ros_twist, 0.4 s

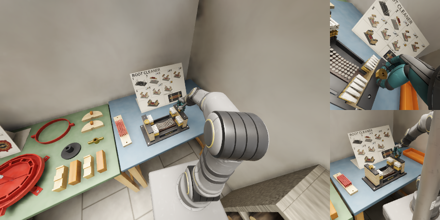R 462 -75 142, -1 0 -100, 100 9 -1, 23, tips 13 23 104, 20 60 105, 4 58 105. Base. Camera 17 140 658, 66 -16 -74, -23 -97 0

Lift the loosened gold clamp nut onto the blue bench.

twist: {linear: {x: 0.003, y: 0.003, z: 0.001}, angular: {x: 0.01, y: -0.02, z: 2.02}}
gripper: {position: 0.009}
thumb: {thumb_x: 0.000, thumb_y: 0.000, thumb_z: 0.000}
index: {index_x: 0.000, index_y: 0.000, index_z: 0.000}
middle: {middle_x: 0.002, middle_y: -0.003, middle_z: -0.001}
cmd_vel: {linear: {x: 0.000, y: 0.000}, angular: {z: 0.000}}
